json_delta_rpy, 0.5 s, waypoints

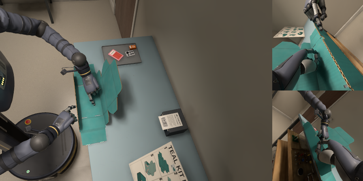R 327 -108 894, 41 23 -88, 51 74 43, 0, tips 33 78 95, 28 109 122, 5 40 64, -10 38 59, -22 38 55. L 460 28 873, 30 -3 -95, -5 100 -4, 0, tips 33 -78 95, 28 -110 121, 6 -40 64, -10 -38 59, -22 -38 55. Camera 429 -511 1873, 24 45 -86, 96 -25 14

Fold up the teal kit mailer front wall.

{"right": {"position": {"x": 48.7, "y": -0.2, "z": -17.7}, "rotation": {"roll": 2.2, "pitch": -1.5, "yaw": 1.3}, "thumb": {"thumb_x": 0.7, "thumb_y": -0.5, "thumb_z": 0.8}, "index": {"index_x": -0.7, "index_y": 8.5, "index_z": -3.5}, "middle": {"middle_x": 0.0, "middle_y": 0.0, "middle_z": -0.1}, "ring": {"ring_x": -0.5, "ring_y": -0.2, "ring_z": 0.6}, "little": {"little_x": 0.1, "little_y": -0.5, "little_z": 0.5}}, "left": {"position": {"x": -3.1, "y": 1.9, "z": -9.6}, "rotation": {"roll": 2.3, "pitch": 0.5, "yaw": -0.3}, "thumb": {"thumb_x": 0.1, "thumb_y": 0.1, "thumb_z": 0.2}, "index": {"index_x": 5.6, "index_y": 6.9, "index_z": 2.0}, "middle": {"middle_x": 0.0, "middle_y": 0.0, "middle_z": -0.1}, "ring": {"ring_x": 0.0, "ring_y": 0.0, "ring_z": 0.3}, "little": {"little_x": 0.2, "little_y": -0.1, "little_z": -0.1}}}
